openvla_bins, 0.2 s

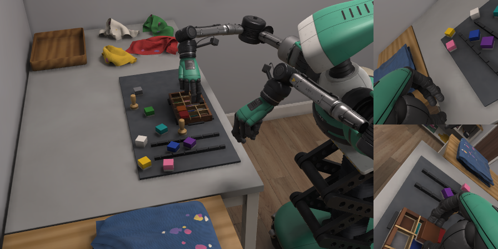R 28 -103 1609, 2 83 55, 12 55 -83, 27, tips 15 25 125, 25 66 126, 7 68 125, -10 41 58, -21 40 53. L 180 36 1315, 6 82 57, 97 -18 16, 15, tips 15 -32 125, 24 -62 126, 6 -62 125, -10 -40 66, -21 -39 59. Base. Camera 1721, -4 -82 -56

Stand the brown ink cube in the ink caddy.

146 140 126 129 116 120 33 128 128 128 128 128 128 128 128 128 127 129 127 128 129 127 128 128 128 128 128 128 41 128 128 128 128 128 128 128 128 128 128 128 128 128 128 128 128 128 128
